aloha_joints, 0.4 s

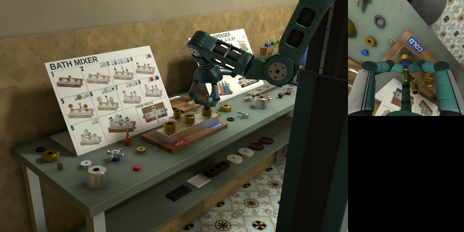R joints 74 11 96 -42 -106 -98, 107 -359 85, 0 0 -100, 98 20 0, 11, tips 0 -15 136, 12 7 136, -11 7 136. Torso joints 785. Base. Camera 1042 366 526, -67 -64 -38, -69 72 1
[1.297, 0.189, 1.683, -0.730, -1.849, -1.716, 0.08, 0.000, -0.015, 0.136, 0.012, 0.007, 0.136, -0.011, 0.007, 0.136, 0.785, 0.000, 0.000, 0.000]

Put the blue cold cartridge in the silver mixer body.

[1.297, 0.184, 1.645, -0.722, -1.816, -1.685, 0.00, 0.000, -0.011, 0.134, 0.006, 0.003, 0.132, -0.005, 0.003, 0.132, 0.785, 0.000, 0.000, 0.000]
